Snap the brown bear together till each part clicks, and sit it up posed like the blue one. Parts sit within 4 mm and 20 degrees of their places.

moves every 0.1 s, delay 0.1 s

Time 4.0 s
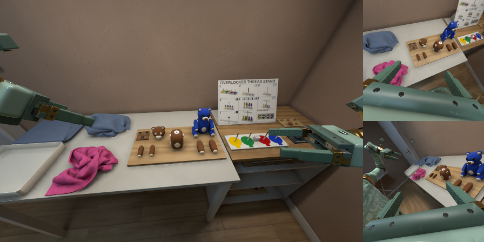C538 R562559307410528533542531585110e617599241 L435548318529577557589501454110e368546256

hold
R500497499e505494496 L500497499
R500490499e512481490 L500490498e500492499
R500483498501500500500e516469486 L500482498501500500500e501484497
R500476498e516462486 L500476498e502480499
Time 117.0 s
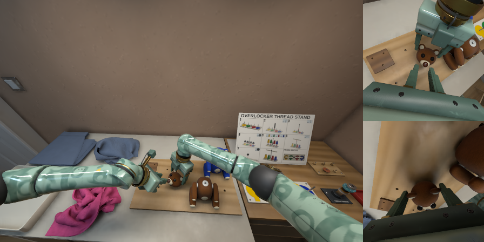C538 R498651331481597485563500423078e564588294 L481637321543584534571491430025e390575283

R504477496504495498500 L478489496486486498500
R506473494506493497500 L478489496486486498500
R509470491509490496500 L478488496486487498500
R511470489510487494500 L481490496488488498500
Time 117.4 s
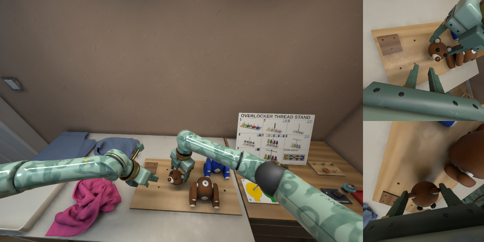C538 R499642330484598490568503426078e569585295 L471632320540588525583477449025e384568280

R512469488511486494500 L484491497490490499500
R512470488511486494500 L488494497492493499500
R512472488512486494500 L493496499495496499500
R512477488512486494500 L497498499498498500500
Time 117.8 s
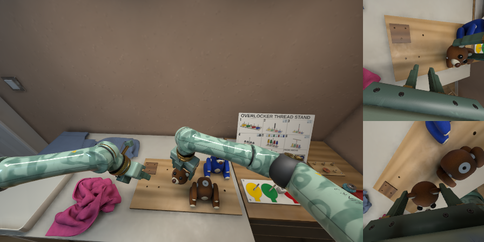C538 R504630325493600504581508442078e577579298 L465628318539590517589468466025e380564277

R512482487512486494500
R512488486511487493500 L500500499
R512492486511487493500 L500500500
R512495485512486494500
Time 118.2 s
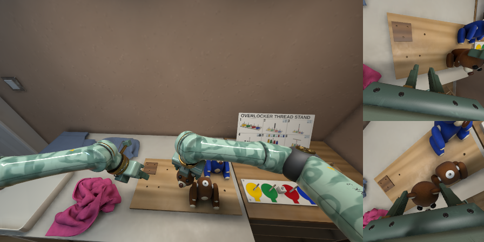C538 R509622320499598521591509460078e582574299 L464628318539591516589467468025e380563277

R512495485512486494500
R512495485512486494500
R512495486511487494500
R510496487510489494500
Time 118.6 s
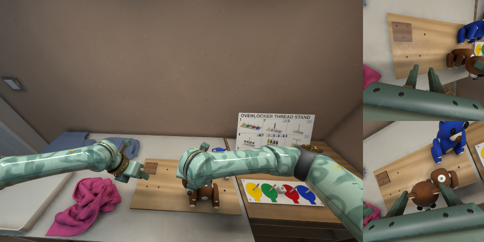C538 R514620314501592538598506481078e586572299 L464628318539591516589467468025e380563277

R508497489508491495500
R505498493505494497500
R503499497503497499500
hold
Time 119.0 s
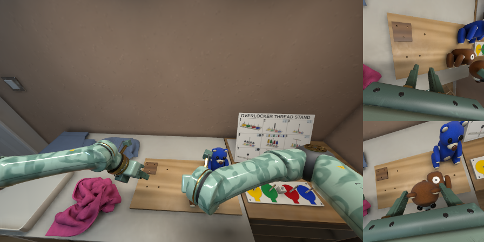C538 R518619309501587549600501495078e588572298 L464628318539591516589467468025e380563277

R500499499500499500500
R500499499
R500499499500500500500
hold
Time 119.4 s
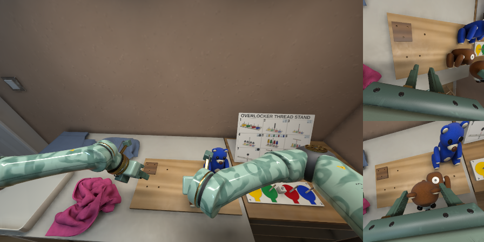C538 R518619309501587550600501497078e588572298 L464628318539591516589468468025e380563277

hold
R500500500
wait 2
R503499501
R506500504
R510500508501500500500
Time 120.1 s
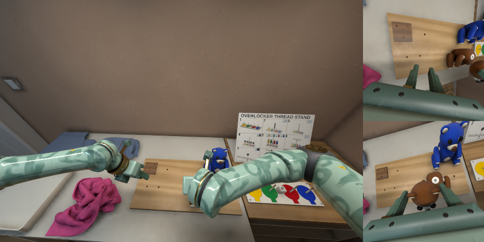C538 R519619309501587550600501496078e589572298 L464628318539591516589467468025e380563277

R514500511501501499500
R517500513501501499500
R518501514502501499500
R516503512
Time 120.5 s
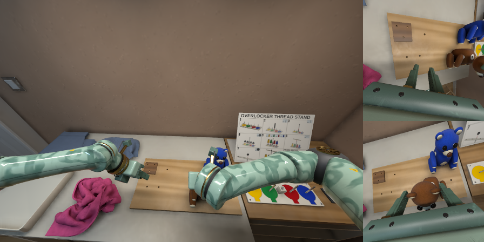C538 R524619314502586551600500496078e595571295 L464628318539591516589467468025e380563277

R512504509
R507506505
R504508502
R501508500
